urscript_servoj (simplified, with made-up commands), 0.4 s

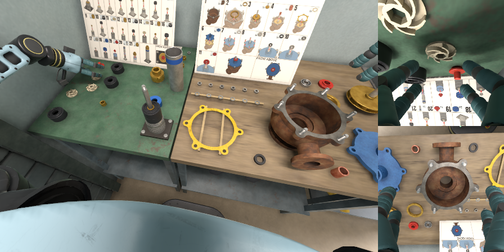R joints 137 61 -102 99 -62 115 132, 402 -299 1120, 0 0 -100, 0 100 0, 112, tips 19 -66 131, 19 66 131, -19 66 131, -19 -66 131. L joints 71 79 -80 71 112 -44 -125, 583 535 860, 65 -18 -74, 26 97 0, 55, tips 19 35 131, 19 -36 131, -19 -35 131, -19 35 131. Torso joints 603. Base. Camera 120 15 1289, 52 11 -85, 21 -98 0
right: servoj([2.3890, 1.0631, -1.7826, 1.7310, -1.0820, 2.0008, 2.3045])
right: rq_move(0)
right: set_thumb([0.019, -0.066, 0.131])
right: set_index([0.019, 0.066, 0.131])
right: set_middle([-0.019, 0.066, 0.131])
right: set_ring([-0.019, -0.066, 0.131])
left: servoj([1.2435, 1.3838, -1.3887, 1.2358, 1.9620, -0.7687, -2.1815])
left: rq_move(129)
left: set_thumb([0.019, 0.035, 0.131])
left: set_index([0.019, -0.036, 0.131])
left: set_middle([-0.019, -0.035, 0.131])
left: set_ring([-0.019, 0.035, 0.131])
set_torso([0.603])
set_base([0.000, 0.000, 0.0000])

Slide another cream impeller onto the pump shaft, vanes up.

right: servoj([2.3885, 1.0616, -1.7828, 1.7300, -1.0821, 2.0005, 2.3045])
left: servoj([1.2074, 1.3690, -1.3928, 1.2184, 1.9869, -0.7337, -2.2096])
left: rq_move(149)
left: set_thumb([0.019, 0.034, 0.131])
left: set_index([0.019, -0.034, 0.131])
left: set_middle([-0.019, -0.034, 0.131])
set_base([0.000, 0.000, 0.0001])
